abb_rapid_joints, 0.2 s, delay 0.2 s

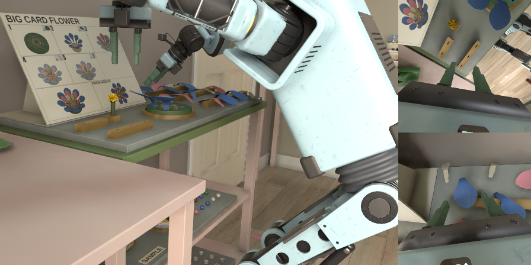R joints 118 41 -92 106 50 -62 61, 634 -152 876, 65 16 -75, 24 -97 1, 76. L joints 153 63 -103 122 -70 95 -10, 414 290 991, 0 0 -100, -93 -38 1, 40. Torso joints 343. Base. Camera -218 1121 1085, 44 -86 -25, -88 -47 5
T_ROB_R: MoveAbsJ [117.5,41.4,-92.3,106.3,49.7,-62.3,61.3], vmax, fine, tool0;
T_ROB_R: g_MoveTo 76.0;
T_ROB_L: MoveAbsJ [152.6,63.0,-102.9,121.8,-70.0,95.3,-9.5], vmax, fine, tool0;
T_ROB_L: g_MoveTo 40.3;
Set_torso [342.8];
Set_base [0.0,0.0,0.0];

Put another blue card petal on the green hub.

T_ROB_R: MoveAbsJ [115.5,39.3,-92.7,101.6,48.5,-59.8,60.1], vmax, fine, tool0;
Set_base [-0.2,0.2,0.0];
